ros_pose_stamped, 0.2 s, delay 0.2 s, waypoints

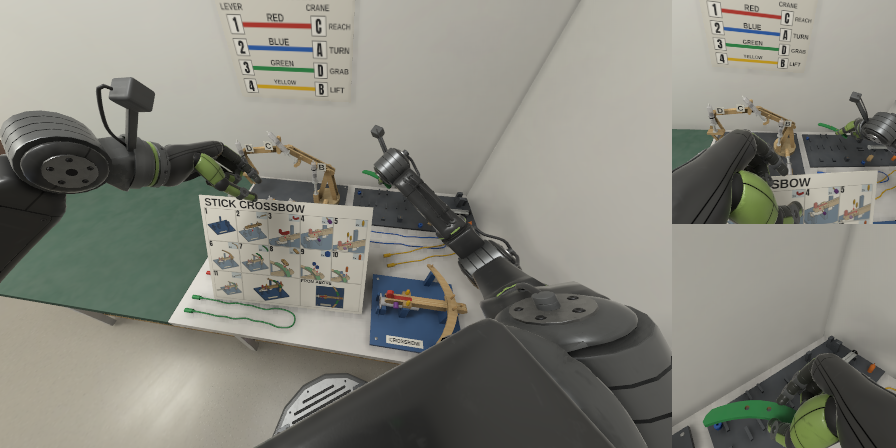R 563 -423 171, 56 5 -83, 3 -100 -4, 7, tips 16 31 124, 16 60 125, 7 45 62, -10 43 56, -22 42 51. L 451 -28 364, -23 -62 -75, -94 34 1, 19, tips 15 -23 124, 15 -71 126, 6 -43 74, -10 -40 66, -21 -39 60. Base. Head -24 49. Camera 95 -36 627, 60 -27 -75, -41 -91 0
right_pose: {position: {x: 0.5631, y: -0.4229, z: 0.1707}, orientation: {x: -0.956, y: -0.009, z: -0.291, w: 0.024}}
right_gripper: {position: 0.0071}
right_thumb: {thumb_x: 0.0158, thumb_y: 0.0305, thumb_z: 0.1240}
right_index: {index_x: 0.0162, index_y: 0.0600, index_z: 0.1253}
right_middle: {middle_x: 0.0065, middle_y: 0.0453, middle_z: 0.0625}
right_ring: {ring_x: -0.0101, ring_y: 0.0432, ring_z: 0.0558}
right_little: {little_x: -0.0220, little_y: 0.0418, little_z: 0.0506}
left_pose: {position: {x: 0.4509, y: -0.0281, z: 0.3638}, orientation: {x: 0.538, y: -0.764, z: 0.201, w: 0.293}}
left_gripper: {position: 0.0191}
left_thumb: {thumb_x: 0.0149, thumb_y: -0.0231, thumb_z: 0.1244}
left_index: {index_x: 0.0151, index_y: -0.0709, index_z: 0.1256}
left_middle: {middle_x: 0.0062, middle_y: -0.0435, middle_z: 0.0744}
left_ring: {ring_x: -0.0098, ring_y: -0.0399, ring_z: 0.0657}
left_little: {little_x: -0.0211, little_y: -0.0393, little_z: 0.0599}
base: {forward: 0.0000, left: 0.0000, turn_left: 0.000}
head: {pan: -0.421, tilt: 0.850}

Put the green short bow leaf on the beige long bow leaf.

right_pose: {position: {x: 0.5625, y: -0.4204, z: 0.1719}, orientation: {x: -0.957, y: -0.010, z: -0.290, w: 0.024}}
right_gripper: {position: 0.0000}
right_thumb: {thumb_x: 0.0162, thumb_y: 0.0405, thumb_z: 0.1215}
right_index: {index_x: 0.0172, index_y: 0.0491, index_z: 0.1213}
right_middle: {middle_x: 0.0065, middle_y: 0.0453, middle_z: 0.0624}
right_ring: {ring_x: -0.0102, ring_y: 0.0435, ring_z: 0.0557}
right_little: {little_x: -0.0216, little_y: 0.0418, little_z: 0.0505}
left_pose: {position: {x: 0.4504, y: -0.0257, z: 0.3640}, orientation: {x: 0.538, y: -0.763, z: 0.204, w: 0.295}}
left_gripper: {position: 0.0190}
left_thumb: {thumb_x: 0.0156, thumb_y: -0.0228, thumb_z: 0.1243}
left_index: {index_x: 0.0149, index_y: -0.0709, index_z: 0.1255}
left_middle: {middle_x: 0.0061, middle_y: -0.0435, middle_z: 0.0746}
left_little: {little_x: -0.0217, little_y: -0.0391, little_z: 0.0592}
base: {forward: 0.0020, left: 0.0376, turn_left: -0.132}
